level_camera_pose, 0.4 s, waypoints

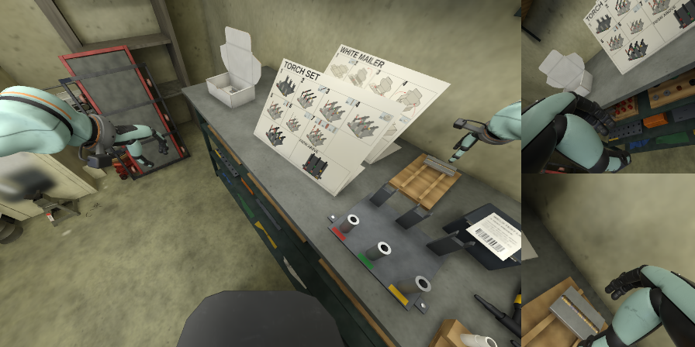R 622 391 399, 0 100 0, 73 0 69, 66, tips 13 0 105, 17 79 106, 4 78 105. L -261 312 307, 3 100 8, -42 8 -90, 32, tips 13 -17 105, 18 -61 106, 3 -61 105. Base. Head 0 43. Camera 489, 0 78 63, 100 0 0
R656598350500600500573500569066t500500500i500500500m500500500 L435578327503600508458508410032t500500500i500500500m500500500 B500500500 E500500

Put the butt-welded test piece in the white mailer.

R659615353500600500574500567066 L435578327503600508458508410031t500499500
